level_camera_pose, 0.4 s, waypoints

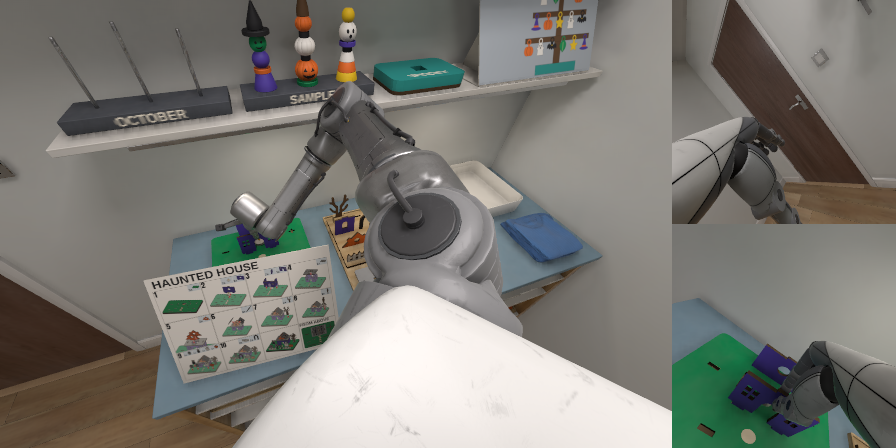R -271 668 575, 0 100 -1, -32 1 95, 0, tips 17 42 134, 18 57 136, 7 48 68, -11 47 60. L -583 528 -134, -39 89 25, 75 46 -47, 104, tips 9 10 133, 25 -112 135, 6 -113 135, -11 -113 131. Base. Head -58 47. Camera 1571, 0 73 68, 100 0 0
R432667394500600499468501595000t500500500i500500500m500500500r500500500 L354632216461589525575546453104t500500500i500500500m500500500r500500500 B500500500 E500500

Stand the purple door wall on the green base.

R433667393499600502468498595000t504532485i507468482r500499500 L354632217
